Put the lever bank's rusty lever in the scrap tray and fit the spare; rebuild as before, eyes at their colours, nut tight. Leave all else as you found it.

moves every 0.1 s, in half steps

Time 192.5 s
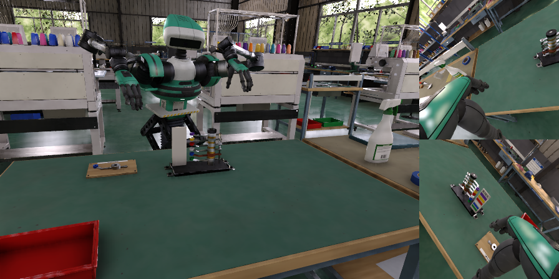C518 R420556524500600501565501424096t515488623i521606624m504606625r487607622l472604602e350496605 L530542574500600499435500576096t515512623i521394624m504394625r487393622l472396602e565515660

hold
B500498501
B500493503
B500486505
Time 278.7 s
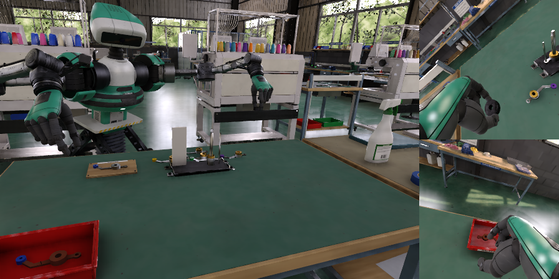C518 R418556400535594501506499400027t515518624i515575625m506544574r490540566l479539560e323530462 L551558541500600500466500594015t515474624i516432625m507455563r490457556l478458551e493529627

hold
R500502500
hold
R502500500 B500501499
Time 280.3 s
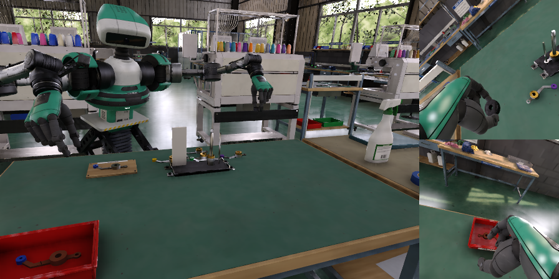C518 R418557400535593503507500400027t515518624i515575625m506544574r490540566l478539560e328531470 L551558540500600500466500594015t515474624i516432625m507455563r490457556l478458551e502530633

R529498488498494500500 L493498524500492500500 B500515481
R531498488500492500500e531494486 L493498524500492500500 B500516481
R533500486500492500500e527492489 L493500522500492500500 B500516480
R533498484498492500500 L493498522500492500500 B501516479
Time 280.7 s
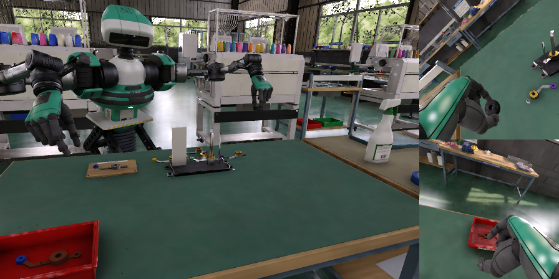C518 R418557401535594502506500400027t515518624i515575625m506544574r490540566l478539560e332530476 L551558541500600500466500594015t515474624i516432625m507455563r490457556l478458551e508530637

R533500484500492500500 L493500524500492500500 B501516479
R533500484500492500500 L493500524500492500500 B501517479
R533500486500492500500 L493500524502492500500 B500517478
R533498486498492500500 L493498524502492502500 B500517478
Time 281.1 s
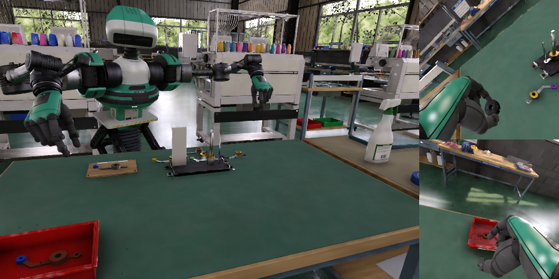C518 R417557400535594503506500400027t515518624i515575625m506544574r490540566l478539560e337530481 L551558540500600500466500594015t515474624i516432625m507455563r490457556l478458551e515530640

R531498486498492498500 L491498524500492500500 B500517479
R531500486500492498500 L491498524500492500500 B501517480
R531500486500492500500 L493500522500492500500 B501516480
R531500486500494500500 L495500522500492500500 B500516480
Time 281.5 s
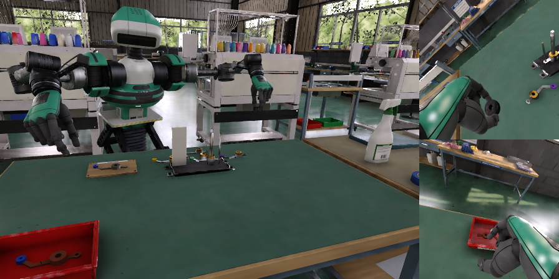C518 R417557401535593503506500400027t515518624i515575625m506544574r490540566l478539560e342530487 L551558540500600500466500594015t515474624i516432625m507455563r490457556l478458551e522530642

R529500486500494500500 L493498520500494500500 B500515481
R527498487498492500500 L493496522500494500500 B500514482
R527498487498494500500 L493498520500494502500 B500513483
R525500487500494500500 L495500518500494502500 B500513483
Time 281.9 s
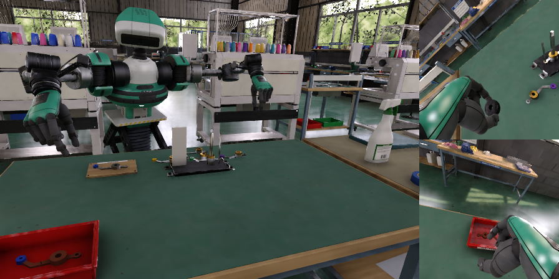C518 R417557401535594502506500400027t515518624i515575625m506544574r490540566l478539560e348530492 L551558540500600500467500594015t515474624i516432625m507455563r490457556l478458551e527530644

R523498489500494500500 L495500516500494500500 B501512485
R521498489498496500500 L495500514500494500500 B501511486
R519500491498496500500 L495498512502496500500 B500510488
R514500493500496500500 L495498512502496500500 B500509489
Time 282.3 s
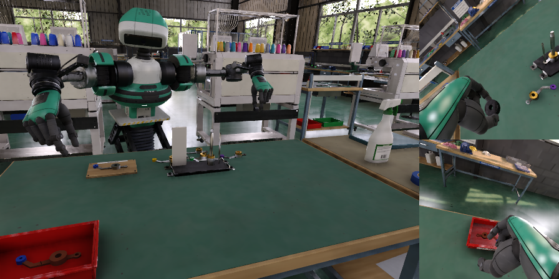C518 R417557401535594502506500400027t515518624i515575625m506544574r490540566l478539560e353530495 L551558539500600500467500594015t515474624i516432625m507455563r490457556l478458551e532530644

R510500495500496500500 L495496512500496500500 B500507491
R510498495 L495498510 B500506492
R508500494500498500500 L498500506500498500500 B500505494
R506498496 L498500504 B500504495
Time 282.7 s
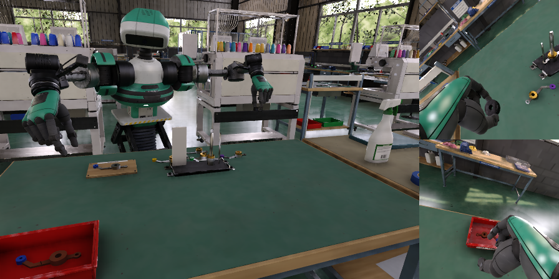C518 R416557401535594502505500400027t515518624i515575625m506544574r490540566l478539560e356529497 L551558539500600500467500595015t515474624i516432625m507455563r490457556l478458551e535530644

R504500498 L500498504500498500500
L498498502
hold
hold
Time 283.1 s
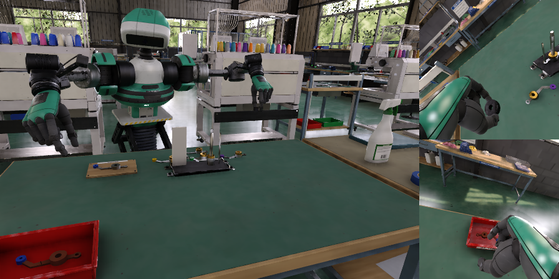C518 R416557401535594502505500400027t515518624i515575625m506544574r490540566l478539560e357529498 L550558540500600500467500594015t515474624i516432625m507455563r490457556l478458551e536530644

hold
hold
R510498539
R520498577
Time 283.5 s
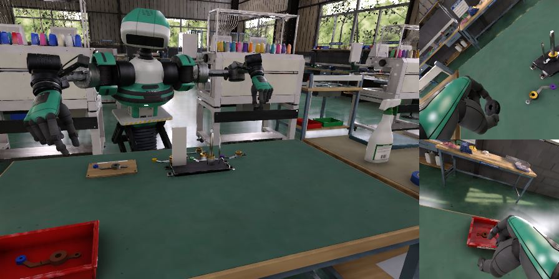C518 R417557404535594502505500400027t515518624i515575625m506544574r490540566l478539560e353530498 L551558539500600500467500594015t515474624i516432625m507455563r490457556l478458551e536530644

R523498597
R524498603
R528500608
R528500608
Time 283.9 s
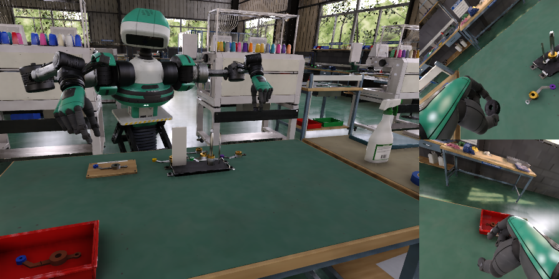C518 R422557425535594501505499400027t515518624i515575625m506544574r490540566l478539560e339531503 L550558540500600500467500594015t515474624i516432625m507455563r490457556l478458551e536530644

R528500608
R526500608
R528498608504498498500e473492517
R528500606
